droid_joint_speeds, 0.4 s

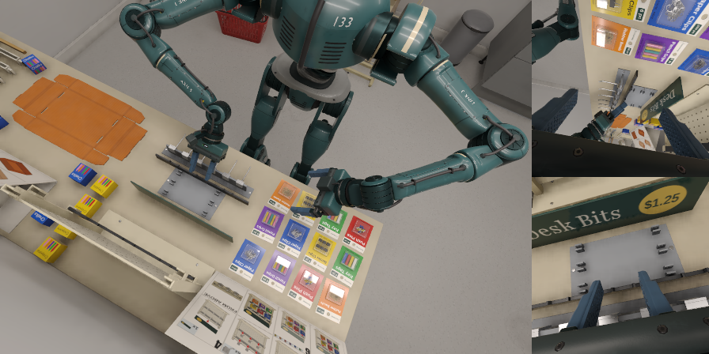R joints 75 42 -112 115 22 -67 -82, 479 -154 62, 64 0 -77, 0 -100 0, 48. L joints 82 63 -92 109 116 -56 -56, 428 166 189, 1 -63 -77, 100 1 1, 110. Torso joints 437. Base. Camera 739 137 878, -39 -11 -91, -46 88 9

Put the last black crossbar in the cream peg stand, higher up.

[-0.09, -0.04, -0.02, -0.12, -0.09, 0.08, 0.03, 0.56, 0.00, 0.00, 0.00, 0.00, 0.00, 0.00, 0.00, 0.00, 0.000, 0.000, 0.000, 0.000]
